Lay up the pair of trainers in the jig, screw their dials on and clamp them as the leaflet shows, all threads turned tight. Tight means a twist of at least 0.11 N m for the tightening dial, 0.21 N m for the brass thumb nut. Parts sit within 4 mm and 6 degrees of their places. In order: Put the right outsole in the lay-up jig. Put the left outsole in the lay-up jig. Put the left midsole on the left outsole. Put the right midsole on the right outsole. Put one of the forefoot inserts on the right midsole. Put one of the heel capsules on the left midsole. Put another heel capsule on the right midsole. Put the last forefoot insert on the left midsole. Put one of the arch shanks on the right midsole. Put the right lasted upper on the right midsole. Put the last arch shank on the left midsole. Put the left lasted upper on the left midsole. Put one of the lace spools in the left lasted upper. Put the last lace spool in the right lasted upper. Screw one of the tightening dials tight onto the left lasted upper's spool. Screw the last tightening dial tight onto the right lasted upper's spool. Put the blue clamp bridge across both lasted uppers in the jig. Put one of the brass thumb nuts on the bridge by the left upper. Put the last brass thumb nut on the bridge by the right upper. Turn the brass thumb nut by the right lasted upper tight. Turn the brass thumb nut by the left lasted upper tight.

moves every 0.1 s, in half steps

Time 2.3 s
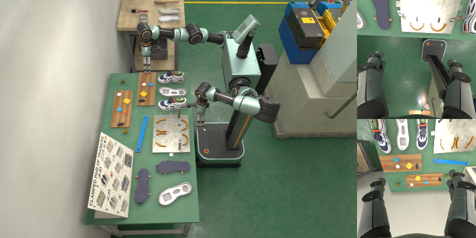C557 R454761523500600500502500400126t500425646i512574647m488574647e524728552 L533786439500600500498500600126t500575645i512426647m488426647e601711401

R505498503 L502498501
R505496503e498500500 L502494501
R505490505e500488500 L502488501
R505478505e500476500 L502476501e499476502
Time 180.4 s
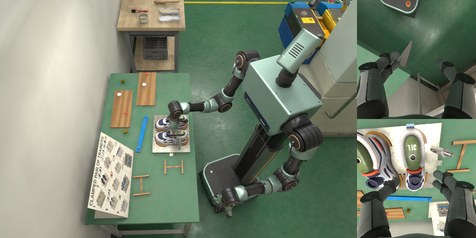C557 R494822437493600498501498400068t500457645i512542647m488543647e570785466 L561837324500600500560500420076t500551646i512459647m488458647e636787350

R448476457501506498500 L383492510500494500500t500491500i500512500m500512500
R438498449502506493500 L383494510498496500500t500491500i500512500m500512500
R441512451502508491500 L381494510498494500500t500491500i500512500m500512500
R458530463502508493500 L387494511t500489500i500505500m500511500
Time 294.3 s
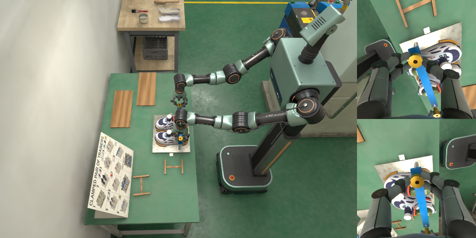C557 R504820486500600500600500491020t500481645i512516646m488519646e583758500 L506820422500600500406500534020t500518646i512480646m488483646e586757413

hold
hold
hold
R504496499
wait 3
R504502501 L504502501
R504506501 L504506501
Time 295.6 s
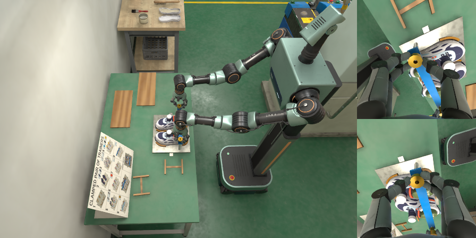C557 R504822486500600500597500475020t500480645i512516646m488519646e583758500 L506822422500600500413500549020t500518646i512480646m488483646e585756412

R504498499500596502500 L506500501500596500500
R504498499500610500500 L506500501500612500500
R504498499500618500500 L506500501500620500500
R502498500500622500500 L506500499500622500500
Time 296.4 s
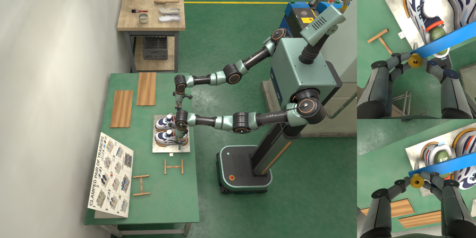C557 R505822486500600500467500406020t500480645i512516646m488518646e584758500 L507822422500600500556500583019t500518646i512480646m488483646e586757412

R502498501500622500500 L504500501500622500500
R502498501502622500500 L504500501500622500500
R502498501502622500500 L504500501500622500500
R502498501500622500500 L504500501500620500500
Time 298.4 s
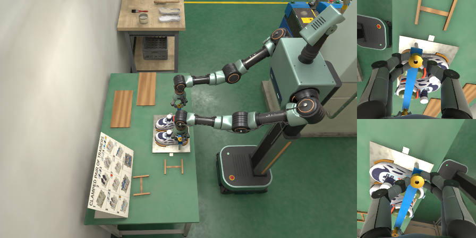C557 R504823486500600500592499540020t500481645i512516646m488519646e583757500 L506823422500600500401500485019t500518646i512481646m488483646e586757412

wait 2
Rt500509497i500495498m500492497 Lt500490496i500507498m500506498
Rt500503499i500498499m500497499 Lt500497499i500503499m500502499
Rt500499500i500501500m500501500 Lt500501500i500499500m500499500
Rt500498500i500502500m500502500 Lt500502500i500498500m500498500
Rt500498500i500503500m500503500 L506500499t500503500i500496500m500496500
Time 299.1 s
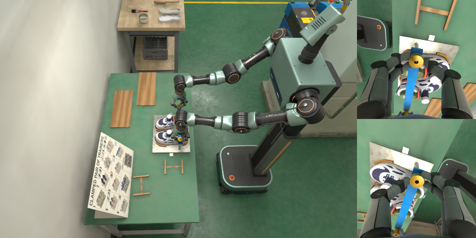C557 R504822486501600500592499539024t500478645i512518646m488520646e583757500 L506823422500600500401500486024t500521646i512479646m488482646e586757412

Ri500502500m500502500 Lt500503500i500496500m500496500
R504498499t500499500 Li500498500
Li500501500
R504498501500494500500 L504496499500494500500t500501499m500498500
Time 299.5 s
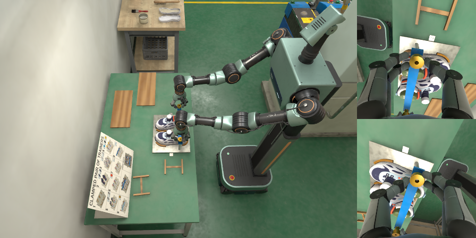C557 R504823485501600500592499540027t500477645i512520646m488522646e583757500 L507823422500600500401500485029t500524646i512477646m488479646e586757412

R504498501500468500500t500501500 L504496499500468500500i500501500
R504498499500438500500 L504496499500438500500
R504498499500412500500 L503496497500412500500
R504496499498396500500 L503498497500394500500
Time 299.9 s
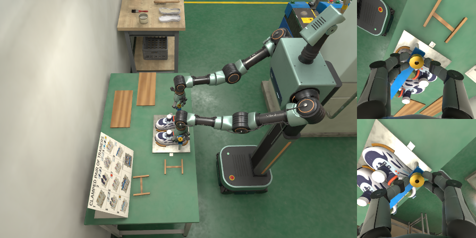C557 R504823485501600500570499571026t500478645i512520646m488522646e583757500 L507823422500600500414500449030t500524645i512478646m488477646e586757412

R504496499498388500500 L504498499500388500500
R504498501500388500500 L504496499500388500500
R506498501500388502500 L506496501500390500500
R506498501498388500500 L506498501500390500500
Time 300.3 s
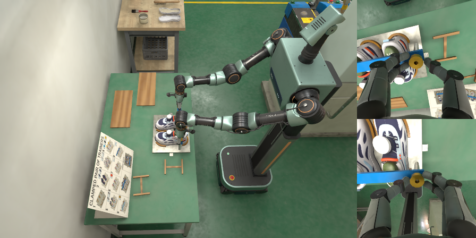C557 R505823485500600500486500599026t500478645i512520646m488522646e583758500 L507823422500600500487500401030t500524645i512478646m488477646e586757412

R506498501500386500500 L506498501500386500500
R504496501500390500500 L504498499500388500500
R504498501500388500500 L504498499500388500500
R504498501500386500500 L504496501500386500500
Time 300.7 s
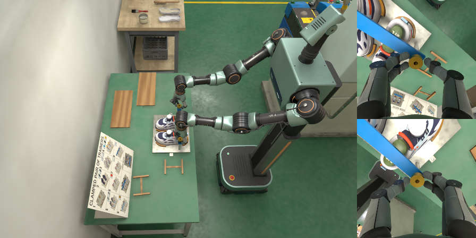C557 R505823486500600500419500559026t500478645i512521646m488522646e584758500 L507823421500600500563500422030t500524645i512478646m488477646e586758412

R504498501500390500500 L506496501500388500500
R504496501500388500500t500499500i500502500 L506498501500388500500
R502496501500386500500 L504498501500388500500
R502498501500388500500 L502496501500388500500
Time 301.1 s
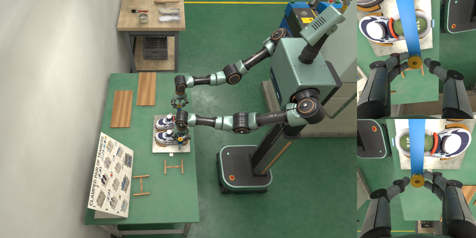C557 R505823486500600500402500482028t500477645i512522646m488522646e584758500 L507823422500600500600500492030t500524645i512478646m488477646e587758412

R503498503498386500500 L502496501500386500500
R503498503500388500500t500499500m500501500 L502498501500388500500
R502496501500386500500 L502498501500386500500
R502496500500388500500i500501500 L502496501500390500500
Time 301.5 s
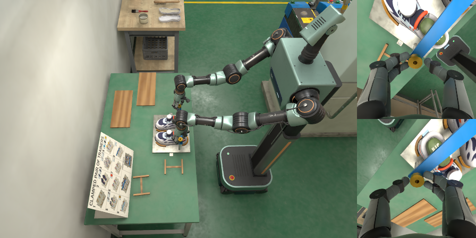C557 R505822486500600500445500416029t500476645i512522646m488523646e584758500 L507823422500600500575500567030t500524645i512478646m488477646e586758412

R504498501500388500500 L504496501500388500500
R504498501500388500500 L504498501500386500500
R502496500500388500500 L504498499500388500500i500499500
R500496500500388500500 L502498500500388500500
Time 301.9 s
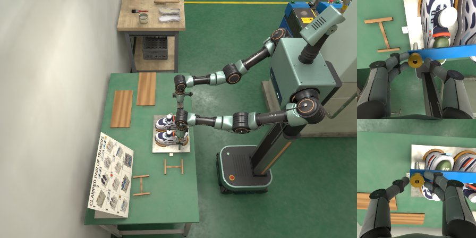C557 R505822486500600500523500403030t500476645i512523647m488523646e584758500 L507823422500600500503500600030t500524645i512477646m488477646e586758412

R502498500500402500500 L502496500500402500500
R504498499500420500500 L502498500500420500500
R504498499500452500500 L502498500500452500500
hold
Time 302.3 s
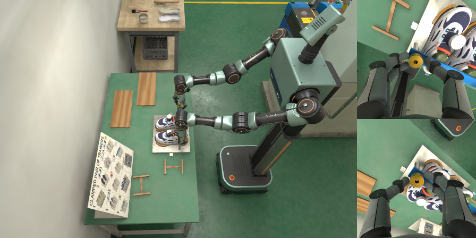C557 R504823486500600500565500424030t500476645i512523647m488523646e583758500 L507823422500600500457500590030t500524645i512477646m488477646e586757412

L504496499
R504496501500500500500
hold
hold
Rt500503500i500496500m500496500 Lt500497500i500503500m500503500
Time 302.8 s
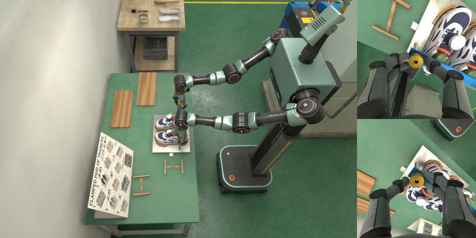C557 R505822486500600500565500424030t500476645i512523647m488523646e583758500 L507823422500600500457500590030t500524645i512477646m488477646e586757412

Rt500504500i500495500 Lt500496500i500504500m500504500
Rm500496500 Lt500496500
Rt500499500i500495500m500496500 Lt500496500i500504500m500504500
Ri500499500m500495500 Lt500501500i500501500m500504500
Rt500501500m500499500 Li500499500
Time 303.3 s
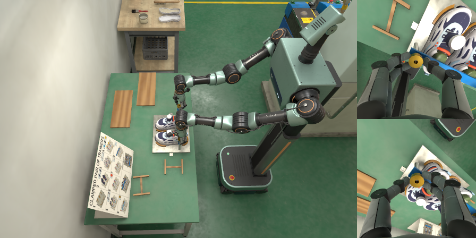C557 R505822486500600500565500424024t500477645i512519647m488518647e583758500 L507823422500600500457500590023t500521646i512480647m488482646e586757412

Rt500507498i500496498m500497498 Lt500497499i500502499m500501499
Rt500511497i500492497m500494497 Lt500491497i500506498m500503498
Rt500508498i500495498m500495498 Lt500489497i500507498m500505498
Rt500508498i500494499 Lt500492498i500506499
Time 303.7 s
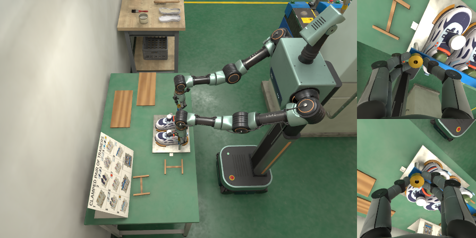C557 R505823486500600500565500424021t500480645i512518646m488518646e583758500 L507823422500600500457500590021t500520645i512481646m488482646e586757412

R504496499500506500500i500493498m500494498 L504496499498504500500t500492497i500507498m500506498
R504498499500532500500 L504496499500530500500m500507498
R504498501500562500500 L504498501500562500500
R504498501500588502500t500508497 L504498501500588502500t500491497i500508497
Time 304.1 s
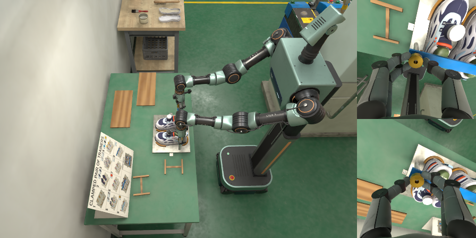C557 R505823486501600500540500408021t500480645i512518646m488518646e583758500 L507823422500600500485500599021t500519645i512481646m488483646e586757412

R504498501500604502500 L504496501500604502500
R504498501500612500500 L504496501500612500500
R504498501500614500500t500509497i500492497m500493498 L504498501500614500500m500507498
R506498501500612500500t500511496i500491497m500492498 L504496501500614500500t500491497i500509497
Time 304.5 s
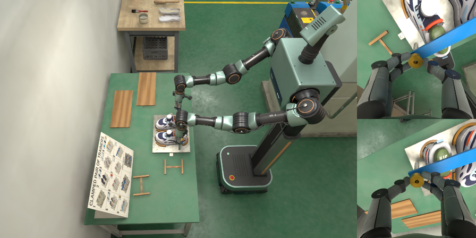C557 R505823486500600500463500407021t500480645i512518646m488517646e583758500 L507823422500600500560500580021t500519645i512481646m488483646e586758412

R506498501500612500500t500512496i500490497 L504496501500612500500t500489496i500510497m500508497
R506498501500614500500 L504498501500614500500m500509497
R506498501500614500500m500491497 L504498501500614500500
R506498499500612500500 L504496501502614500500
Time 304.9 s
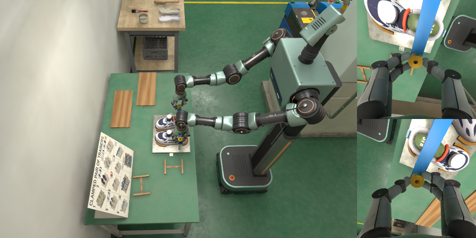C557 R505823486500600500412500453020t500481645i512518646m488518646e584759500 L507823421500600500597500523020t500519645i512481646m488483646e587758412

R506498499500614500500 L504496501502614500500
R506498499500614500500 L505498503500614500500
R506498499500612500500 L507498502500612500500
R504498499500612500500 L507496502500612500500
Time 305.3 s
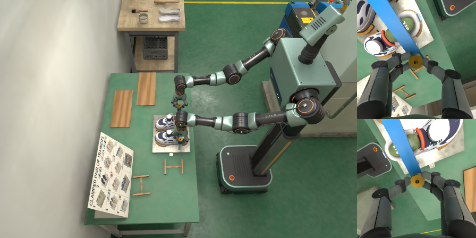C557 R505823486500600500409500541020t500481645i512518647m488518646e584759500 L507823421500600500577500437020t500519645i512481646m488483646e586758412

R504498499500612500500 L507498502500612500500
R504498499500612500500 L507498502500614500500
R504498501500612500500 L507498502500612500500
R504498501500612500500 L507498502500612500500
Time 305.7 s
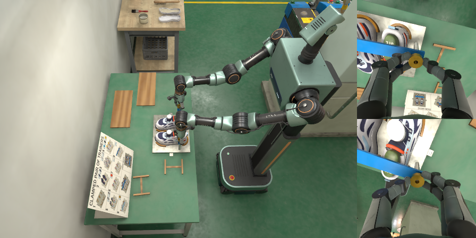C557 R505823485501600500468500595020t500481645i512518647m488518646e583758500 L506823421500600500507500400020t500519645i512481646m488483646e586758412

R504498501500614500500 L507498502500614500500
R504498501500612500500 L507498502500612498500
R504498501500612500500 L506498501500610498500
R504498501500612500500 L506498501500612500500
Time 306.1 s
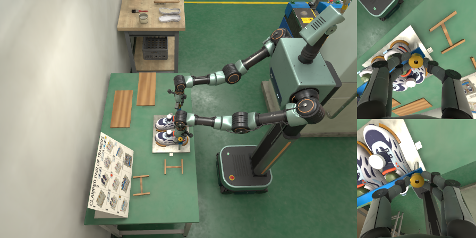C557 R504823486500600500546500589020t500481645i512518647m488518646e583758500 L506823422500600500433500426020t500520645i512481646m488484646e586757412

R504498501502610500500 L506498501500612500500t500488496i500510497m500507498
R504498501502598500500 L506498501500598500500
R504498499500580502500 L506498499500578500500
R506498499500550502500 L506498499500550500500
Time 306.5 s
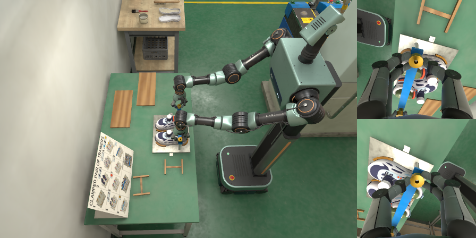C557 R504823486500600500590500543020t500480645i512518647m488517646e583758500 L506823422500600500402500481020t500520645i512482646m488484646e586757412

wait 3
Rt500506498i500495498m500496499 Lt500494498i500505499m500503499
Rt500501500i500499500m500499500 Lt500499500i500501500m500501500
R504498499t500499500i500502500m500502500 Lt500502500i500499500m500499500
Rt500497500i500503500m500503500 Lt500503500i500497500m500497500
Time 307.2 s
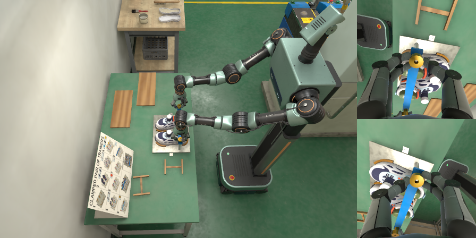C557 R504823486500600500592500540022t500479645i512519647m488518646e583758500 L506823422500600500401500485022t500521645i512481646m488483646e586757412

Ri500503500m500503500
hold
Ri500502500m500502500
Rm500502500
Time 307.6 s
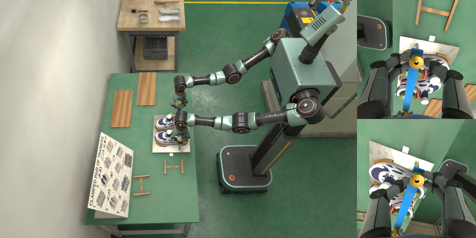C557 R504823485500600500591500540028t500477645i512522647m488521646e583758500 L506823422501600500401501485027t500524645i512478646m488480646e586757412

R504496501500484500500 L504496501500484500500
R504496501500454500500 L504496499500454500500
R504498499500424500500m500501500 L504496499500424500500
R504498499500402500500t500499500 L504496499500402500500
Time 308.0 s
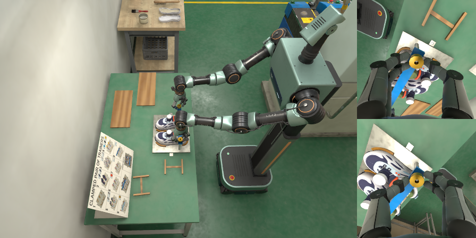C557 R505823485500600500569500572029t500477645i512523647m488522646e583758500 L506823422501600500414501448028t500524645i512478646m488480646e586757412

R504496499498392500500 L506498499500392500500t500499500m500498500
R506496501498388500500 L506498499500388500500
R506498501500388500500 L506498499500388500500t500499500i500499500m500498500
R506498501500386500500 L506498501500386500500t500501500
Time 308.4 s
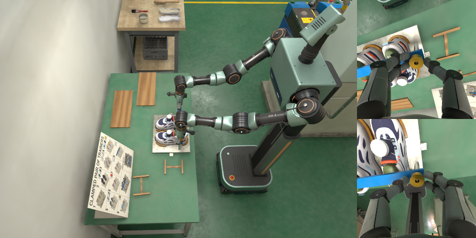C557 R505823485500600500496500600030t500476645i512523647m488523646e584758500 L507823421500600500478500402028t500523645i512478646m488479646e586757412

R504498499500386500500 L506498501500386500500t500501500
R504498501500388500500 L504496501500388500500m500499500
R504496501500388500500 L504496499500388500500
R505496503500388500500 L504496499500388500500
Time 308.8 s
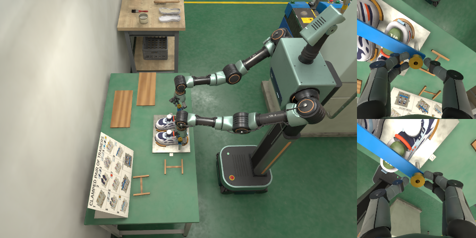C557 R505823485500600500425500566030t500476645i512523647m488523646e584758500 L507823422500600500555500417029t500524645i512477646m488478646e587758412

R504498501500388500500 L504498501500388500500
R504498501500388500500 L504498501500388500500
R504498501500386500500 L504498501500386500500
R505496503500388500500 L504496501500388500500
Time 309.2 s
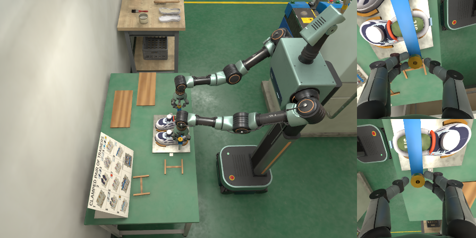C557 R505823486500600500400500492030t500476645i512523647m488523646e584759500 L507823422500600500598500482030t500524645i512477646m488477646e587758412

R502496501498390500500 L504496501500390500500
R502496501498388500500 L502498501500388500500
R502498501500388500500 L502498501500390500500
R502498501500386500500 L502496501500386500500
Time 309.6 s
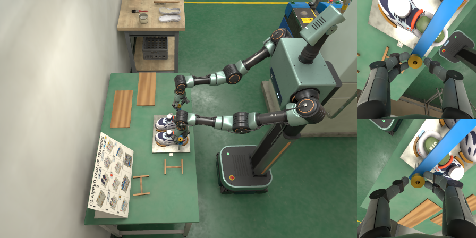C557 R505823486500600500437500423030t500476645i512523647m488523646e584759500 L507823422500600500581500558030t500524645i512477646m488477646e586758412

R500496502500386500500 L504496501500386500500
R502496501500386500500 L502498501500386500500
R502498500500390500500 L502498501500390500500
R502498500500390500500 L502498500500390500500
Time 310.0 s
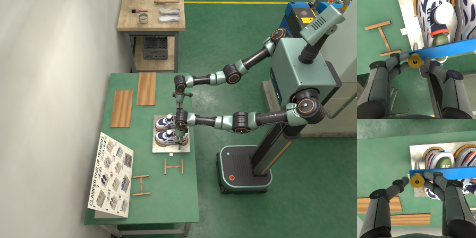C557 R505823486500600500513500401030t500476645i512523647m488523646e583758500 L507823422501600500513500599030t500524645i512477646m488477646e586757412

R502498500500394500500 L502498500500394500500
R504498499500408500500 L502498500500408500500
R504498499500434500500 L504496499500434502500
R504496499500468500500 L504496499500468502500
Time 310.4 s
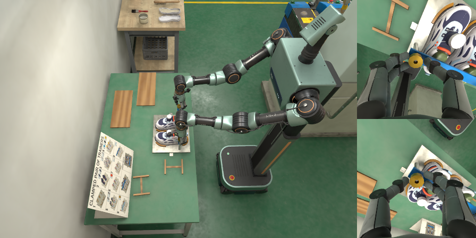C557 R505823486501600500564500423030t500476645i512523647m488523646e583758500 L507823422500600500458500591030t500524645i512477646m488477646e586757412

L504498499500492500500
hold
hold
hold
Rt500505500i500495500m500496500 Lt500495500i500505500m500504500
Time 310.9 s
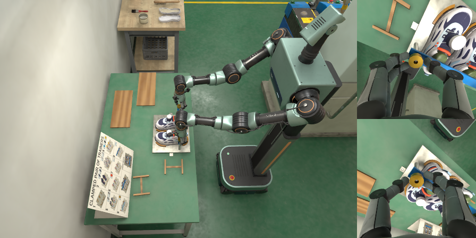C557 R505823486501600500565500424030t500476645i512523647m488523646e583758500 L507823422500600500457500590030t500524645i512477646m488477646e586757412

hold
Rt500505500i500495500m500496500
R504498501t500499500i500495500m500495500 Lt500501500i500500501m500504500
Rt500499500i500495500m500500501 Lt500497499i500502499m500501500
Rt500503499i500498499m500499499 Lt500492498i500506498m500504499
